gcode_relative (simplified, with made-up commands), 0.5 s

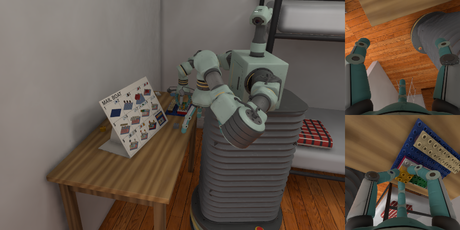R 328 -317 65, -1 -6 -100, -23 -97 6, 24, tips 0 -15 144, 20 9 146, -21 9 146. L 300 286 258, 0 0 -100, 0 -100 0, 142, tips 0 82 147, 71 -41 147, -71 -41 147. Base. Camera 447 1121 714, -4 -89 -44, -100 3 2

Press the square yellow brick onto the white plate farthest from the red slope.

T1 G91 G1 X-0.9 Y-2.0 Z-6.4 A0.0 B0.0 C0.0 S9.0
